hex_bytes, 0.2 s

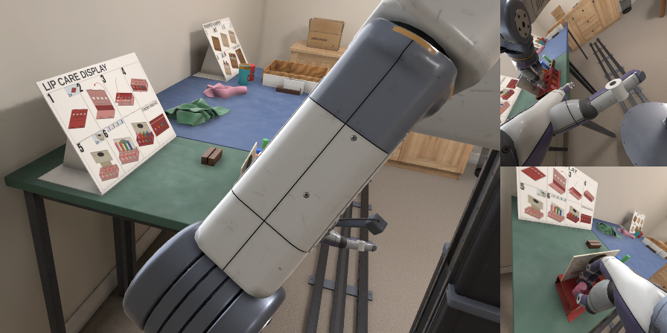R 68 485 820, -25 97 2, -47 -14 87, 11, tips 15 34 124, 23 62 125, 5 57 125, -10 43 56, -22 42 51. L 165 516 599, 4 100 0, -9 1 -100, 96, tips 123 -21 42, 27 -144 97, 4 -153 102, -18 -145 97, -39 -123 85. Base. Camera 1350, 5 46 89, 99 -10 0

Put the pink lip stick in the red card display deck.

8148187807FA7F882DD368007A780E80684F808800843808800800800800800800800800800800800800000800800800800800800800800800800800800800800800800800800
